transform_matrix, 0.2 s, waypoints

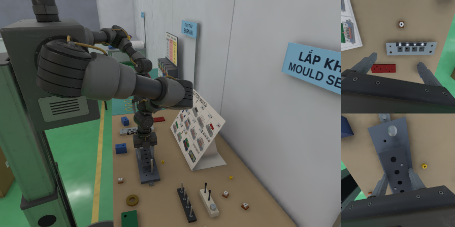R 333 25 56, 0 0 -100, 98 -20 0, 54. L 439 332 141, 1 0 -100, -90 43 -1, 110. Base. Camera 80 -771 728, 39 80 -46, 90 -44 0
right matrix: 0.203 0.979 0.000 0.333 0.979 -0.203 0.003 0.025 0.003 0.000 -1.000 0.056; gripper: 0.054
left matrix: -0.433 -0.901 0.005 0.439 -0.901 0.433 -0.002 0.332 -0.001 -0.006 -1.000 0.141; gripper: 0.110
base: 0.000 0.000 0.000

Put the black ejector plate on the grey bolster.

right matrix: 0.202 0.979 0.001 0.332 0.979 -0.202 0.003 0.026 0.003 0.000 -1.000 0.053; gripper: 0.041
left matrix: -0.433 -0.902 0.006 0.439 -0.902 0.433 -0.002 0.333 -0.001 -0.006 -1.000 0.142
